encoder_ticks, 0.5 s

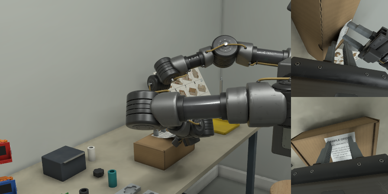R joints 103 -19 -135 45 -60 43 -19, 629 21 93, 0 0 -100, -2 -100 0, 44. L joints 86 26 -121 125 9 -69 20, 547 33 106, 80 -42 -43, 47 -1 88, 20. Torso joints 675. Base. Camera -123 1111 607, 58 -77 -27, -80 -60 -3
3225,1831,512,2555,1363,2537,1835,44,3030,2340,673,3467,2148,1263,2279,20,675,0,0,2048

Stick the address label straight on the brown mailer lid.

3220,1827,505,2546,1365,2543,1834,44,3031,2352,664,3496,2184,1247,2244,20,674,0,0,2048
